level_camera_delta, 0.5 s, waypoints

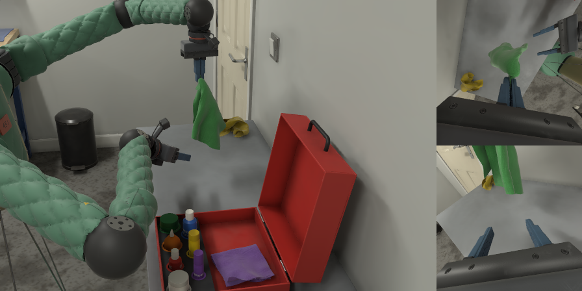R -124 722 1387, 51 50 70, 80 0 -59, 69. L -56 511 1513, 0 100 0, -94 0 -34, 2. Base. Camera 831, 0 45 90, 100 -1 0

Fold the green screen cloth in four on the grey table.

R500500500 L499513502500500500501 B500500500
